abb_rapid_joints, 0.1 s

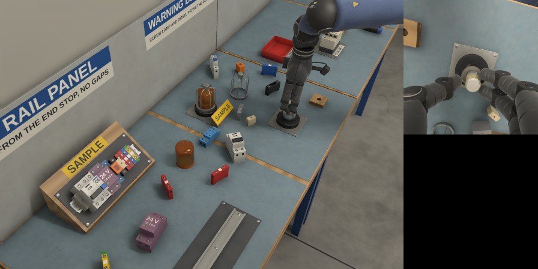R joints 141 22 -128 101 -66 43 36, 745 -115 82, -1 1 -100, -59 81 2, 27, tips 0 -26 177, 15 24 178, -15 24 178. Torso joints 397. Base. Camera 53 638 903, 61 -37 -70, -51 -86 0
MoveAbsJ [140.6,22.5,-128.0,100.8,-66.4,42.6,35.6], vmax, fine, tool0;
g_MoveTo 27.2;
Set_thumb [0.0,-25.5,176.7];
Set_index [15.2,24.1,177.9];
Set_middle [-15.2,24.3,178.3];
Set_torso [396.9];
Set_base [0.0,0.0,0.0];

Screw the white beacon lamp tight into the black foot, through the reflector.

MoveAbsJ [142.2,21.3,-130.7,101.2,-63.0,43.5,12.0], vmax, fine, tool0;
Set_thumb [0.0,-24.9,176.6];
Set_index [15.2,24.3,177.8];
Set_middle [-15.2,24.1,178.3];
Set_base [0.0,0.1,0.0];
